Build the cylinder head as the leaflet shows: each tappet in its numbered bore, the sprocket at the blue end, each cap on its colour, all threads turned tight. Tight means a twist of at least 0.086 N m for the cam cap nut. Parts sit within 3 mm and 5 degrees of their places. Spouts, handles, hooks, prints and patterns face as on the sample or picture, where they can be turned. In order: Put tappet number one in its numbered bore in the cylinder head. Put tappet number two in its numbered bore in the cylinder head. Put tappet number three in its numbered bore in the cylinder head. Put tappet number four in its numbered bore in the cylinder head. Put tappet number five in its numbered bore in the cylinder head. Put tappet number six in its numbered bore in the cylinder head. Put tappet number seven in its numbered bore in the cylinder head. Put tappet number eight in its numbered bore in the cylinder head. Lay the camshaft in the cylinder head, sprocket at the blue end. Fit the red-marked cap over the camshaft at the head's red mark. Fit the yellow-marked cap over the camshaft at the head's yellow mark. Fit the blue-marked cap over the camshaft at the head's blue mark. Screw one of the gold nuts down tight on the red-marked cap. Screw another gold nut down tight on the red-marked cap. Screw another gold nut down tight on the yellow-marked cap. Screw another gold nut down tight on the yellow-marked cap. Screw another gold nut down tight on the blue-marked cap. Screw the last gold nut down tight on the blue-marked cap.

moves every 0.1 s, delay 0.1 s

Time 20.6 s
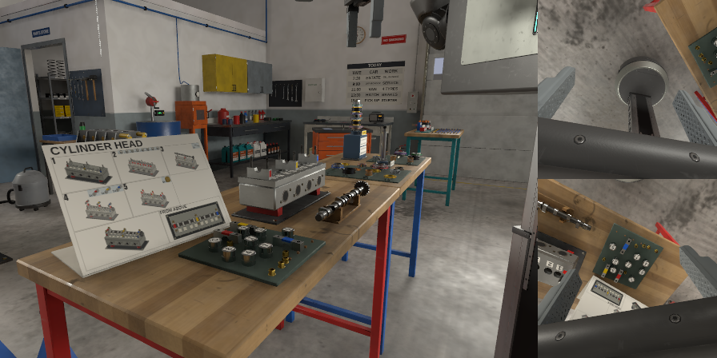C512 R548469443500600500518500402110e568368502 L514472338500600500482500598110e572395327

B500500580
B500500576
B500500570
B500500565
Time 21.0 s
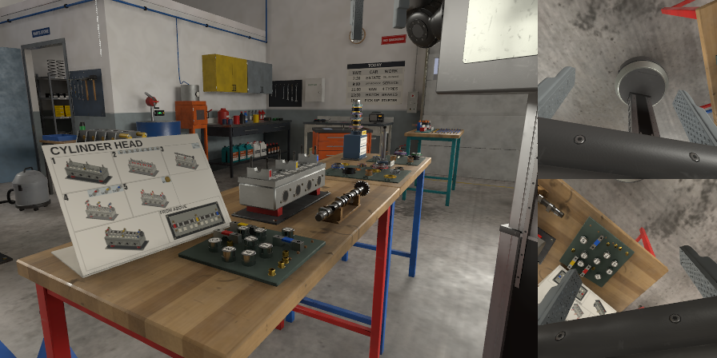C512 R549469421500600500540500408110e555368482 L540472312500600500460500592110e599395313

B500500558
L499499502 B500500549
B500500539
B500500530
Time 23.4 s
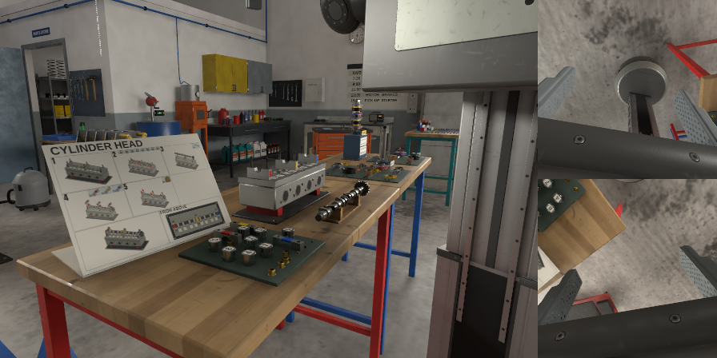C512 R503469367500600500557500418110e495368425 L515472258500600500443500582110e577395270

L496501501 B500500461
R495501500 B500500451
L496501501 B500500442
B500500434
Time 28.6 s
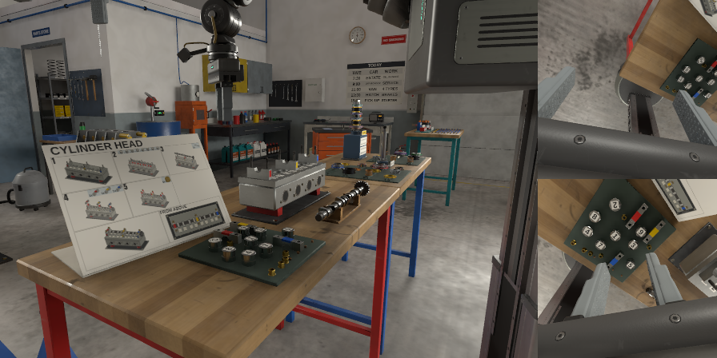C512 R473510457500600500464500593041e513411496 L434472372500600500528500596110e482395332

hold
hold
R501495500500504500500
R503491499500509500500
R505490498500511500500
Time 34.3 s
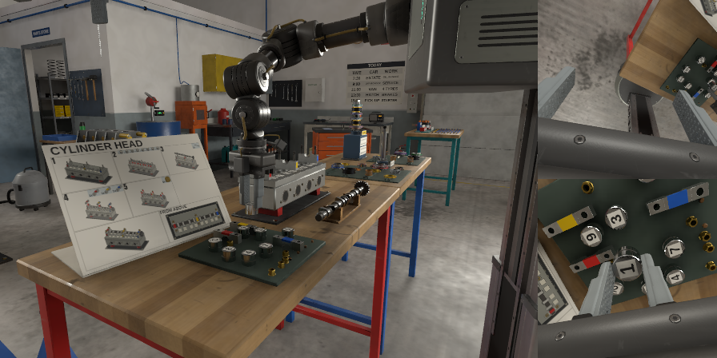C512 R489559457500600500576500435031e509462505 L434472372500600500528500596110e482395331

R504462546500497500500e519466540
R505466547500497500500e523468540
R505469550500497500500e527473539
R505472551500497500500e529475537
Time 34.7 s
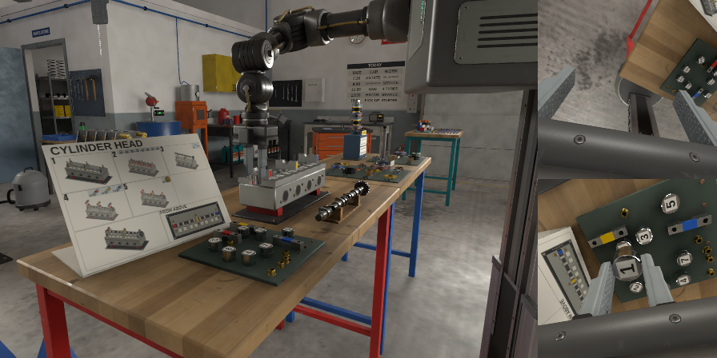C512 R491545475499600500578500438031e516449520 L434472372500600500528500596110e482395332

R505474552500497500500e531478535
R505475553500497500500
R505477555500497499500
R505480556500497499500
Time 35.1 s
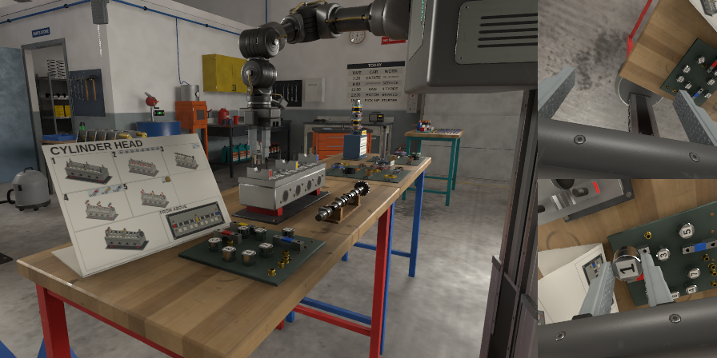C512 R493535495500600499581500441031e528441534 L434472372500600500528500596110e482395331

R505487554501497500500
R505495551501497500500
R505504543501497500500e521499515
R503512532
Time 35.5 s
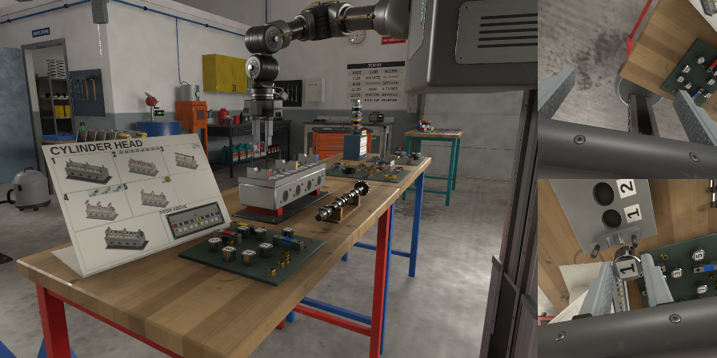C512 R495531515500600500583500445031e541437544 L434472372500600500528500596110e482395332

R501523520500498501500
R501535511500498500500
R501540505500498500500
R500535501
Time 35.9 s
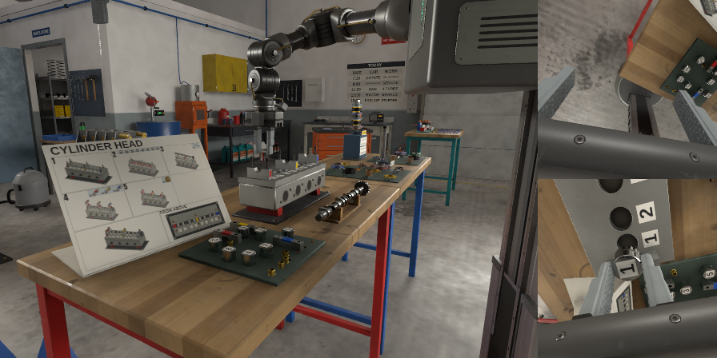C512 R496541523500600500585499447031e544442547 L434472372500600500528500596110e482395332

R500524500500499501500
hold
hold
R500499499
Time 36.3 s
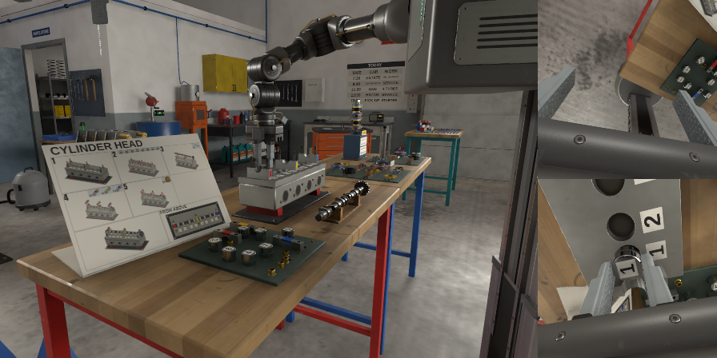C512 R495549523500600500585500448031e543448546 L434472372500600500528500596110e482395332

hold
hold
R499501499
R498502497
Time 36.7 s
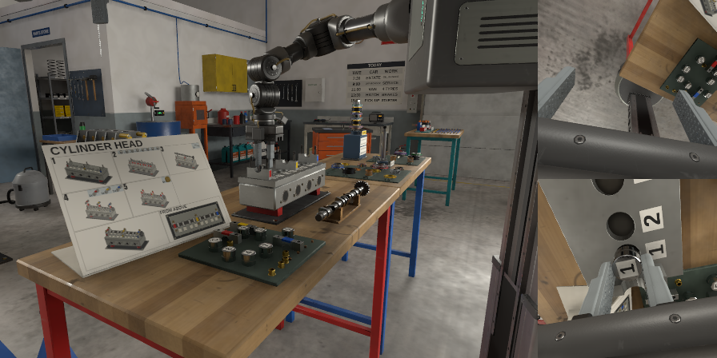C512 R495549523500600500585500448031e543448546 L434472372500600500528500596110e482395332

R499504497
R500505498
R500506500
R500506500
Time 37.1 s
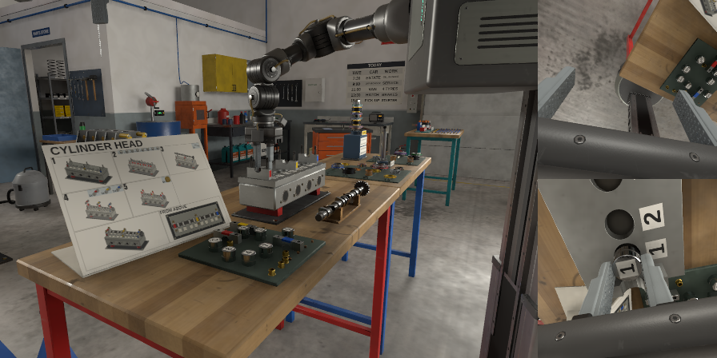C512 R495551522500600500585500448031e542449545 L434472372500600500528500596110e482395332

R500505500
R500505500
R500505500
R500506500
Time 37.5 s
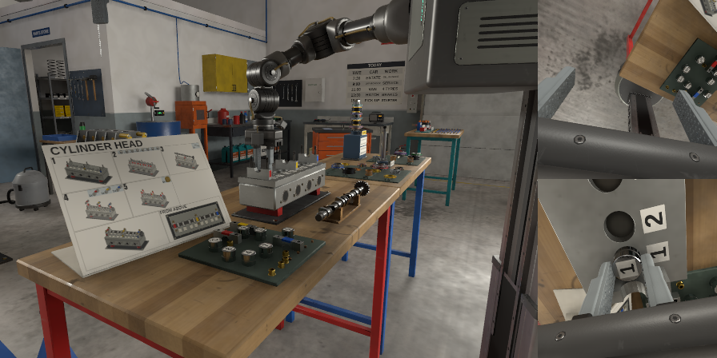C512 R495553522500600500585500448031e541451545 L434472372500600500528500596110e482395332

R500506500
R500506500
R500505500
R500505500
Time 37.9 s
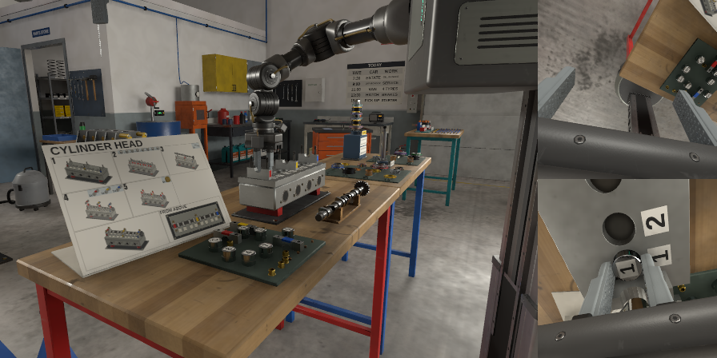C512 R495556522500600499585500448031e541452545 L434472372500600500528500596110e482395332

hold
hold
R500501500
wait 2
R500501500501500500511
hold
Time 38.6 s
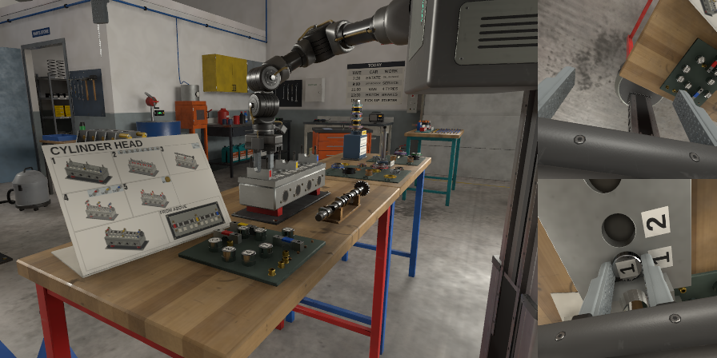C512 R495556522500600500585500448031e541453545 L434472372500600500528500596110e482395332

hold
hold
R500494500e499494500
R500482500e501486502
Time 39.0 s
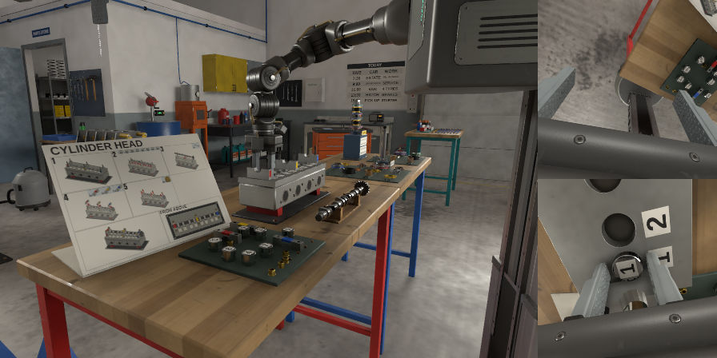C512 R495557522500600500585500448042e540453545 L434472372500600500528500596110e482395332

R500466499e505476504
R500452498500499500500
R498451494500498500500
R496460490500497499500
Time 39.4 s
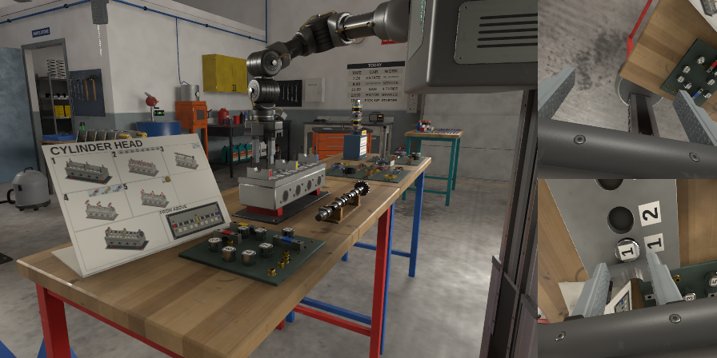C512 R495543521499600500586501449042e542446546 L434472372500600500528500596110e482395332

R495475486500496499500
R494488483500495499500
R490500476499492500500
R486510464499488500500
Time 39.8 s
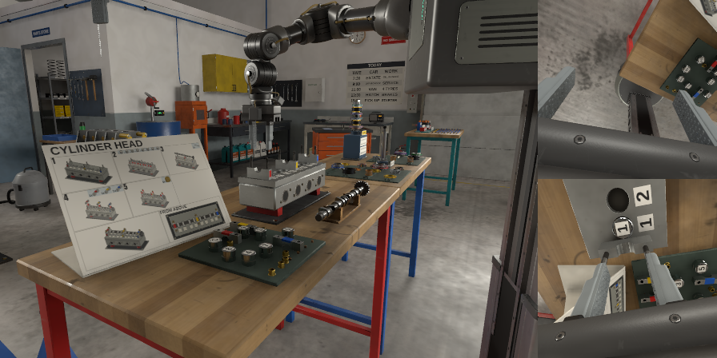C512 R493534516500600500589500454042e541439544 L434472372500600500528500596110e482395332

R483518454500485500500e466508473
R482520448500484500500e462510466
R481522446500483500500e462512462
R480523446500483500500
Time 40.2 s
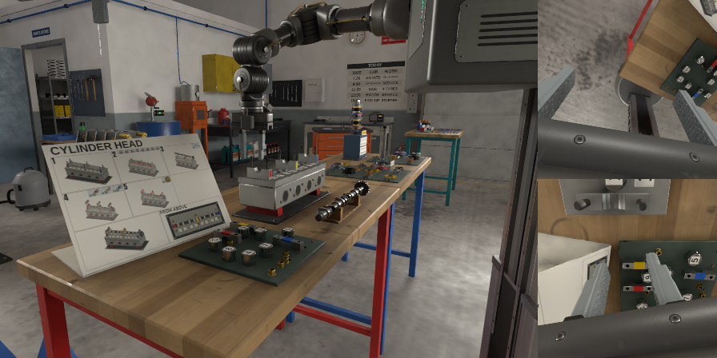C512 R486540499500600500596500472042e529442535 L434472372500600500528500596110e482394331

R480522447500483500500
R481523447500483501500
R482524448500483501500
R482526448500483500500
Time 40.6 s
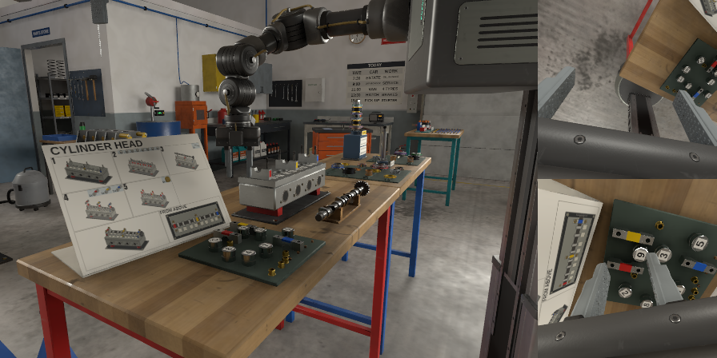C512 R479550478500600500600500494042e516448519 L434472372500600500528500596110e482395332

R481527448500484500500e477518448
R481530449500484500500
R483533453500485501500
R485537459500487501500
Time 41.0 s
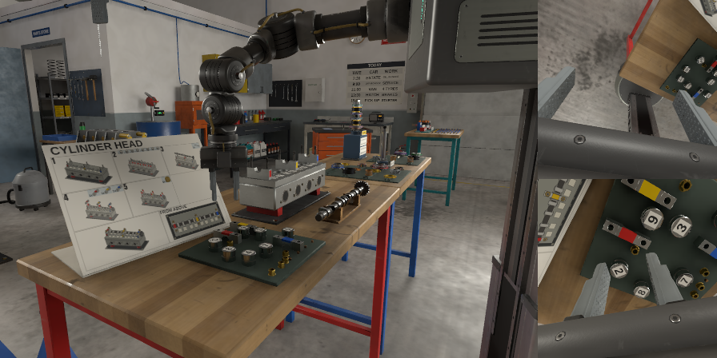C512 R471560459501600500599499516042e506456499 L434472372500600500528500596110e482394331

R488537468500490501500
R493533480500493500500
R496523490
R499512497
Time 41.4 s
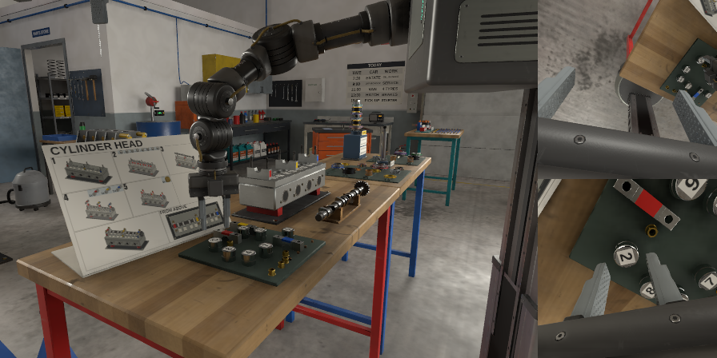C512 R467574447501600500596499528042e503467482 L434472372500600500528500596110e482395331

hold
R500500501500500501500
hold
hold
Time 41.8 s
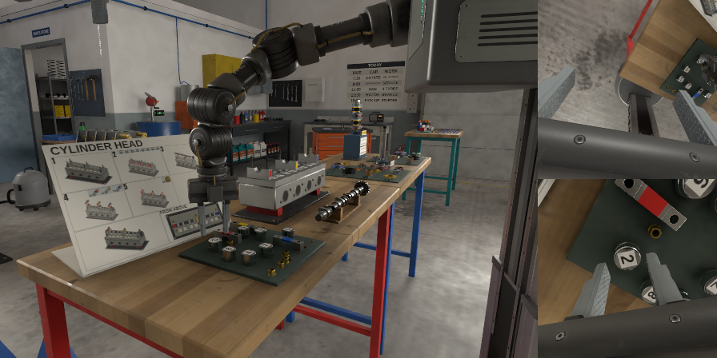C512 R467576447500600500596500529042e504469480 L434472372500600500528500596110e482395331

R500506500
R500512500
R501514500
R501511500
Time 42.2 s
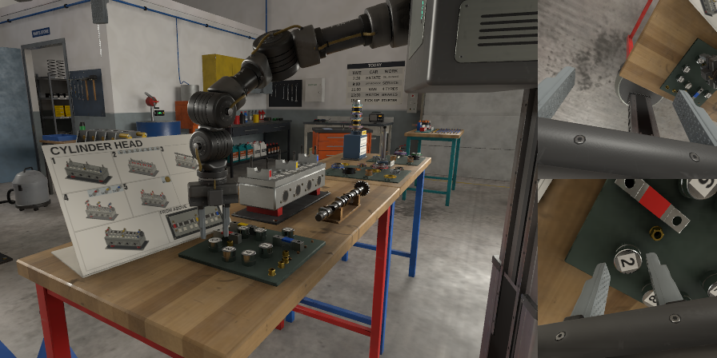C512 R467578447500600500596500529042e504471480 L434472372500600500528500596110e482395331

R500507501
R500505500
R500502500
hold
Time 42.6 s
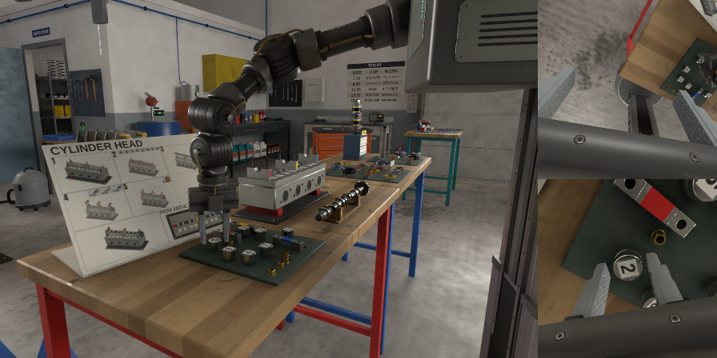C512 R467581447500600500596500529042e504474478 L434472372500600500528500596110e482395331

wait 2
R500500500500500500460
R500500500500500500460
R500500500500500500460
hold
R501500500500500500490
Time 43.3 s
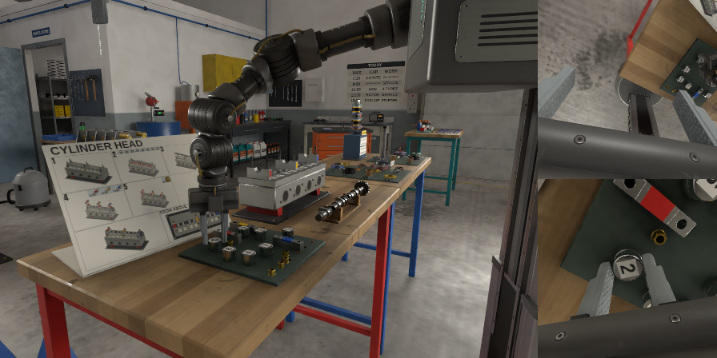C512 R467581447500600500596500529031e504474478 L434472372500600500528500596110e482395331

R501500500500500500490
R501494501500498500490
R501482502500494500500
R502468507500487500500e495467515
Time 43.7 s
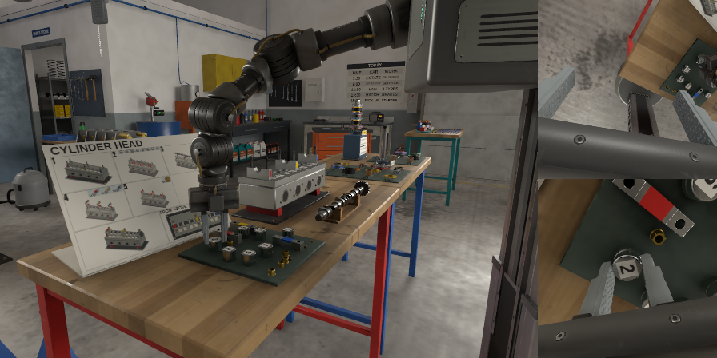C512 R467580447500600500595500530031e504473479 L434472372500600500528500596110e482395331

R506457516500478500500e496456526
R511453527500470500500e499451535
R514454535500467499500e504452539
R516459541500467499500
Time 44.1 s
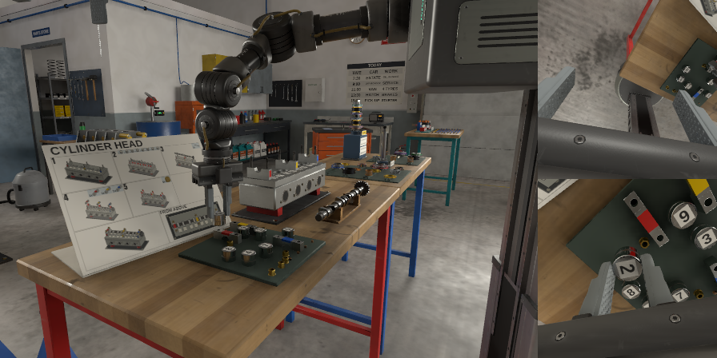C512 R470564454499600500582500557031e503459488 L434472372500600500528500596110e482395332

R518462545500467499500e515463547
R519465546500467499500e519470548
R519468547500467499500e523473548
R519469548500467500500e526475546
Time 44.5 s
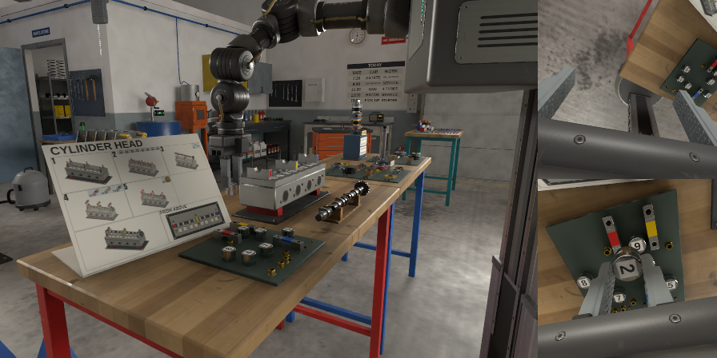C512 R476550471500600500550500587031e508444505 L434472372500600500528500596110e482395331

R519471549500467500500e529477545
R519471549500467500500e532481544
R519473550500467499500e534484542
R520476551500467499500e537490542
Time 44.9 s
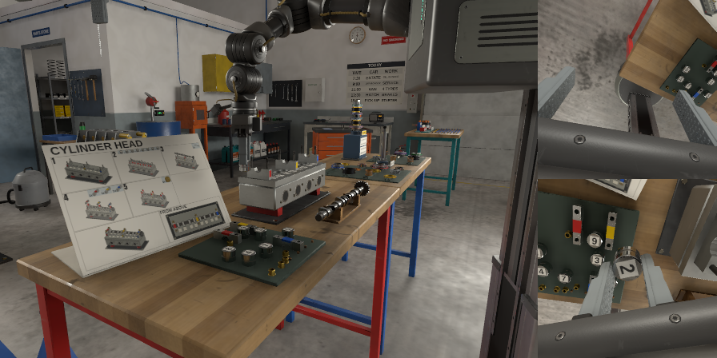C512 R484539490500600500508500600031e519435522 L434472372500600500528500596110e482395331

R520479552500467500500
R521483553500467500500e540494537
R522489554500467500500e540500534
R521498552500468500500e538509531
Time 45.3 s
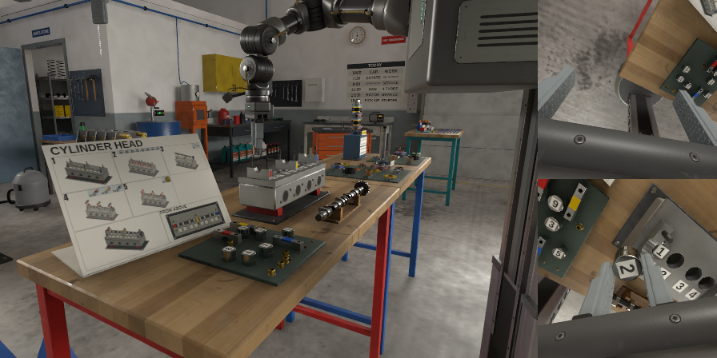C512 R492531510500600500465500594031e534431537 L434472372500600500528500596110e482395331

R519509548500470500500e533515526
R515523539501471500500
R510536528501472500500e513525512
R506541518501474500500e504529506
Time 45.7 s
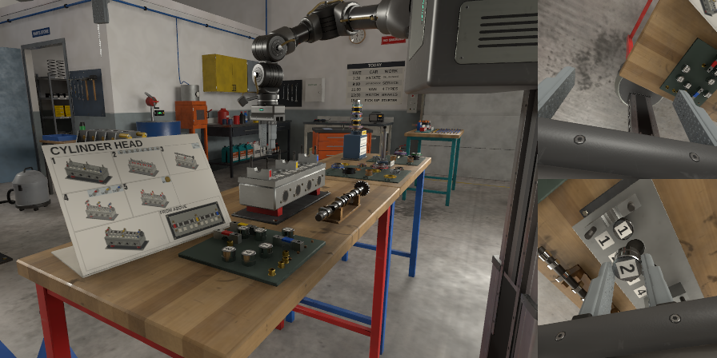C512 R499536527500600500431500573031e547436548 L434471372500600500528500596110e482395331

R503536508500479500500
R501524503500485500500
R501512500
hold
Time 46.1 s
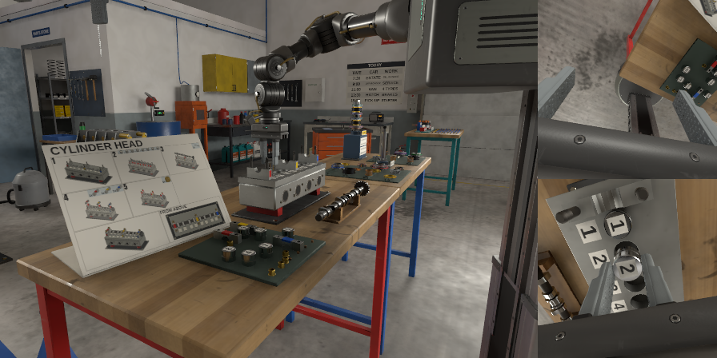C512 R500549530500600500415501553031e547445549 L434472372500600500528500596110e482395332

hold
hold
R500500500
R500501500
R500503499
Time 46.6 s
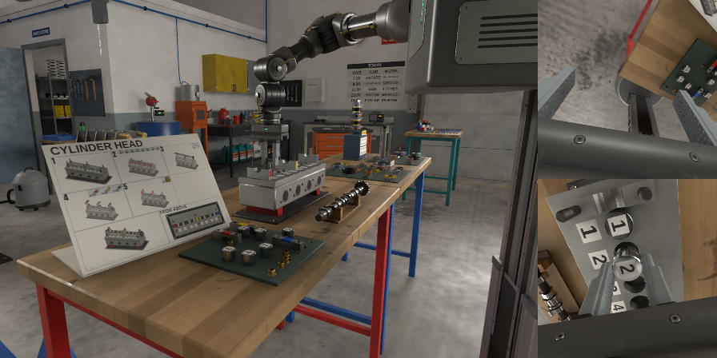C512 R500549530500600500415500553031e547445549 L434472372500600500528500596110e482395332

R500504499
R500505499
R500506499
R500506499
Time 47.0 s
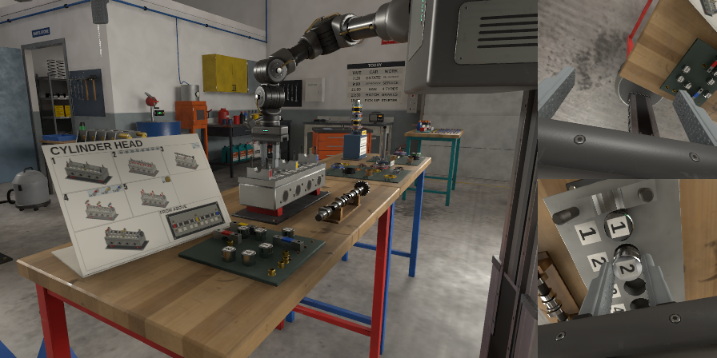C512 R500550530500600500415500553031e547446549 L434472372500600500528500596110e482395332

R500506500
R500506500
R500507500
R500506500
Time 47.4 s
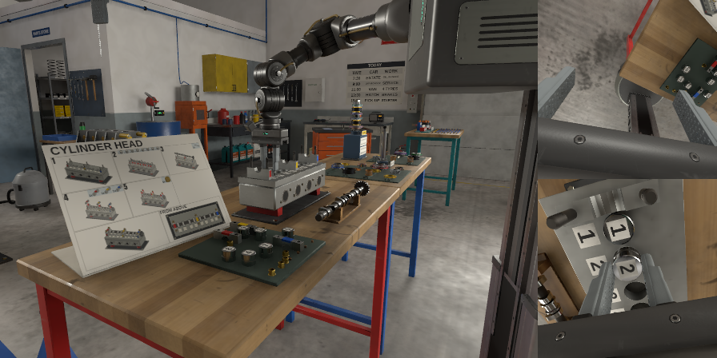C512 R500553530500600500415500553031e546448548 L434472372500600500528500596110e482395332

R500506500
R500506500
R500506500e500509501
Re503507501
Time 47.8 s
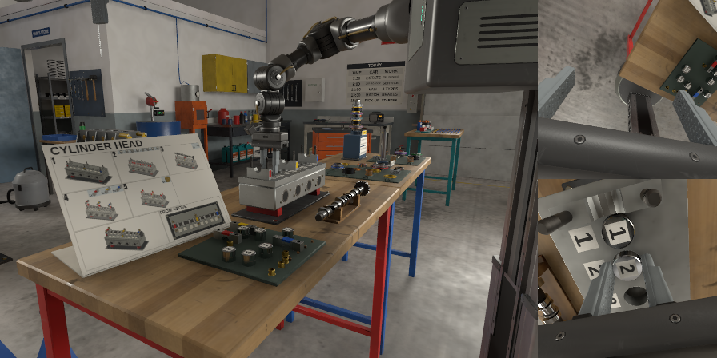C512 R500555530500600500415500553031e546450548 L434472372500600500528500596110e482395332

hold
R500500500
hold
hold
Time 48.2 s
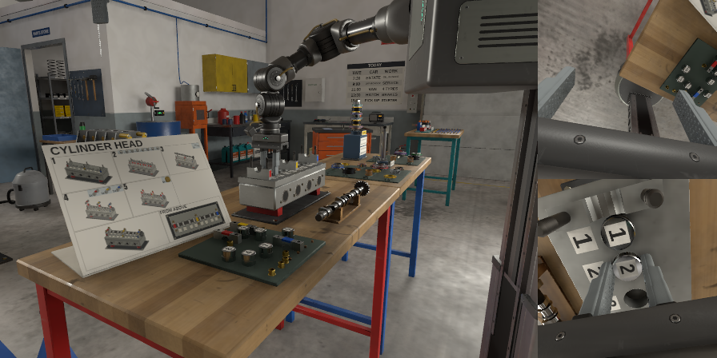C512 R500556530500600500415500553031e546451548 L434472372500600500528500596110e482395332

hold
hold
hold
R500500500500500500510
R500500500500500500509
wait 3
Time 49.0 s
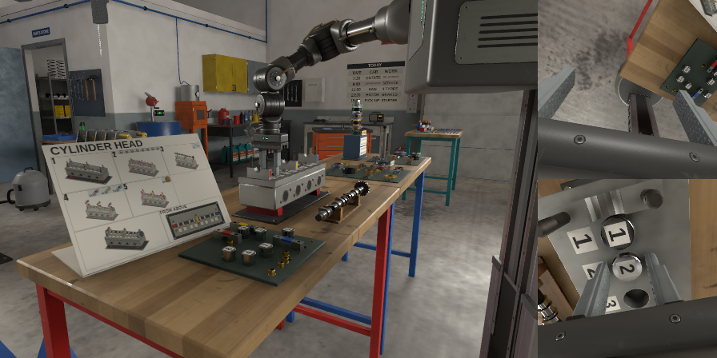C512 R500556530500600500415500553040e546451548 L434472372500600500528500596110e482395332

hold
R500496500500502501500
R500486500500506501500
R500474499500513500500
R500463496500523500500
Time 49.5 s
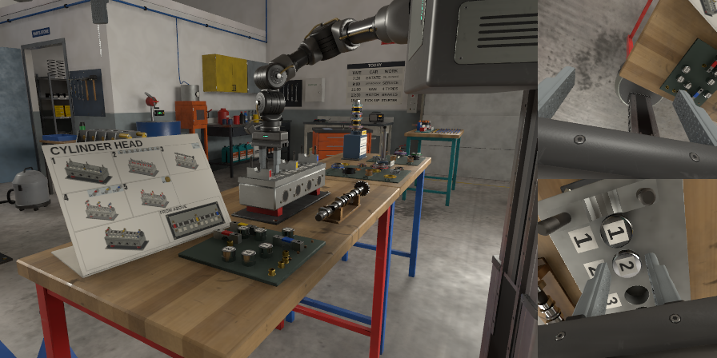C512 R500553530500600500418500557040e547450549 L434472372500600500528500596110e482395332

R500459490500532500500e504478501
R499460483500537500500
R498466474500537499500
R496474466500538499500
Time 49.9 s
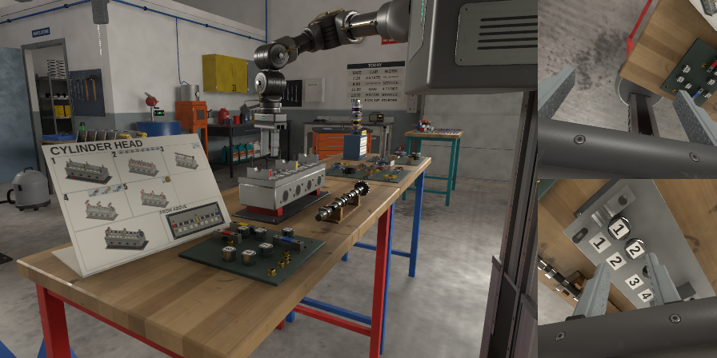C512 R500538526499600500448500585040e549443550 L434472372500600500528500596110e482395332

R496485460500538500500
R495495457500538500500
R496503455499538500500
R496508456499538500500
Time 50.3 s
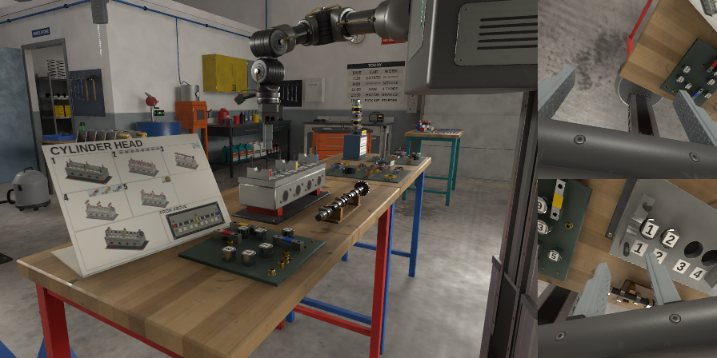C512 R498533510499600500495500600040e543441546 L434472372500600500528500596110e482395332

R496512456499538500500e471505477
R496514456500538500500e468499473
R496515457500539500500
R496517458500538500500
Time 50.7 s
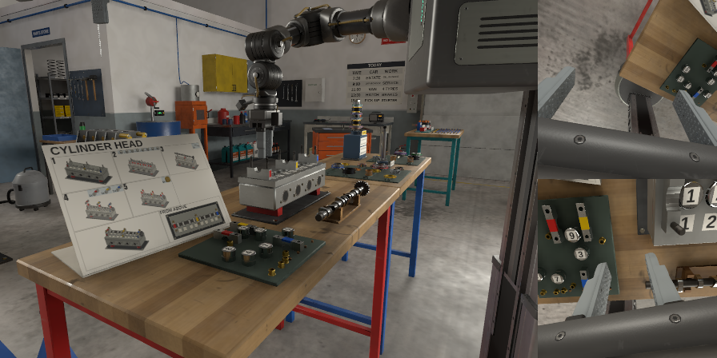C512 R496538494499600500543500590040e532443538 L434471372500600500528500596110e482395332

R496520460499538500500
R496524462499538500500
R497527465499539500500
R498530468500538500500
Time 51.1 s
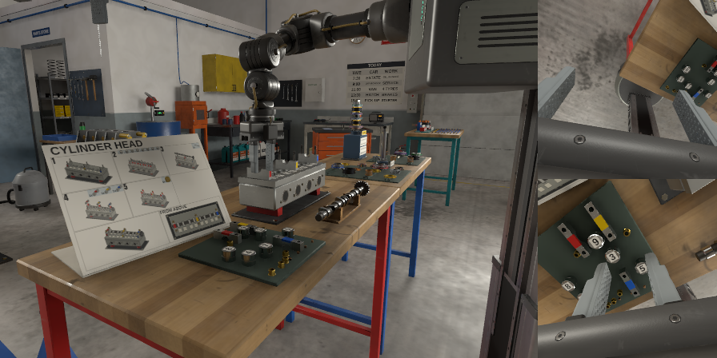C512 R495546479500600500581500558040e522450528 L434472372500600500528500596110e482395331

R498533471500538500500e485530475
R498537475500537500500e488532476
R498539480500537500500e493533481
R499541486500537500500e498535485
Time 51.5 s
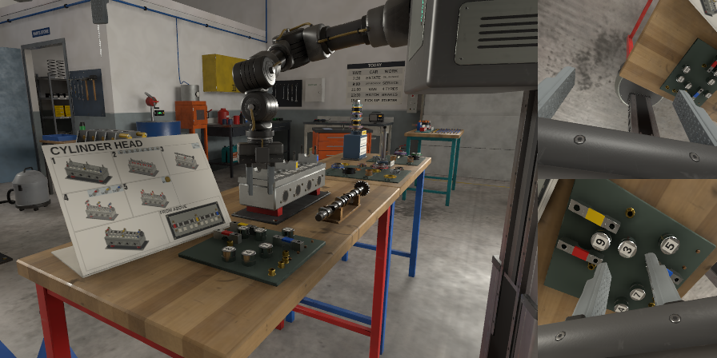C512 R493559468500600500599500512040e516462518 L434472372500600500528500596110e482395332

R499539491500534501500
R500534495500529501500
R500524498500521501500
R500512500500511500500
